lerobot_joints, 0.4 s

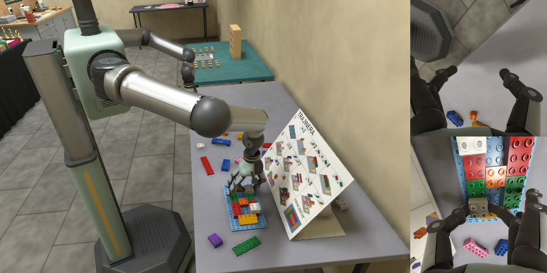R joints 85 63 -114 98 -63 -5 -37, 455 -403 794, -3 0 -100, -94 33 3, 25, tips 0 -22 144, 23 85 142, 0 20 145, -23 78 145. L joints 78 49 -99 104 -74 -12 -13, 475 260 819, 0 1 -100, 92 39 0, 76, tips 0 48 145, 23 -102 129, 0 -46 146, -23 -101 131. Torso joints 755. Base. Camera 38 -1030 1558, 30 77 -57, 91 -40 -6
{"right_j1.pos": 84.5, "right_j2.pos": 63.4, "right_j3.pos": -113.8, "right_j4.pos": 97.9, "right_j5.pos": -62.9, "right_j6.pos": -5.3, "right_j7.pos": -37.1, "right_grip.pos": 20, "right_thumb_x.pos": 0.0, "right_thumb_y.pos": -22.0, "right_thumb_z.pos": 143.7, "right_index_x.pos": 23.0, "right_index_y.pos": 85.0, "right_index_z.pos": 142.4, "right_middle_x.pos": 0.0, "right_middle_y.pos": 20.3, "right_middle_z.pos": 145.0, "right_ring_x.pos": -23.0, "right_ring_y.pos": 78.4, "right_ring_z.pos": 144.8, "left_j1.pos": 78.1, "left_j2.pos": 48.8, "left_j3.pos": -99.4, "left_j4.pos": 103.9, "left_j5.pos": -74.2, "left_j6.pos": -12.4, "left_j7.pos": -12.6, "left_grip.pos": 60, "left_thumb_x.pos": 0.0, "left_thumb_y.pos": 47.6, "left_thumb_z.pos": 144.5, "left_index_x.pos": 23.0, "left_index_y.pos": -102.3, "left_index_z.pos": 129.2, "left_middle_x.pos": 0.0, "left_middle_y.pos": -46.3, "left_middle_z.pos": 146.2, "left_ring_x.pos": -23.0, "left_ring_y.pos": -100.5, "left_ring_z.pos": 131.1, "t1.pos": 754.6, "forward.pos": 0.0, "left.pos": 0.0, "turn_left.pos": 0.0}

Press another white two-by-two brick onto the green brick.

{"right_j1.pos": 84.6, "right_j2.pos": 63.3, "right_j3.pos": -113.6, "right_j4.pos": 97.9, "right_j5.pos": -63.4, "right_j6.pos": -5.0, "right_j7.pos": -37.0, "right_grip.pos": 22, "right_thumb_x.pos": 0.0, "right_thumb_y.pos": -24.2, "right_thumb_z.pos": 144.0, "right_index_x.pos": 23.0, "right_index_y.pos": 84.9, "right_index_z.pos": 142.5, "right_middle_x.pos": 0.0, "right_middle_y.pos": 22.2, "right_middle_z.pos": 145.4, "right_ring_x.pos": -23.0, "right_ring_y.pos": 78.6, "right_ring_z.pos": 144.9, "left_j1.pos": 78.2, "left_j2.pos": 48.9, "left_j3.pos": -99.3, "left_j4.pos": 104.1, "left_j5.pos": -74.3, "left_j6.pos": -12.4, "left_j7.pos": -12.5, "left_grip.pos": 60, "left_thumb_x.pos": 0.0, "left_thumb_y.pos": 47.8, "left_thumb_z.pos": 144.5, "left_index_x.pos": 23.0, "left_index_y.pos": -101.8, "left_index_z.pos": 129.8, "left_middle_x.pos": 0.0, "left_middle_y.pos": -46.7, "left_middle_z.pos": 146.2, "left_ring_x.pos": -23.0, "left_ring_y.pos": -103.6, "left_ring_z.pos": 128.0, "t1.pos": 754.1, "forward.pos": 0.1, "left.pos": -0.2, "turn_left.pos": 0.0}
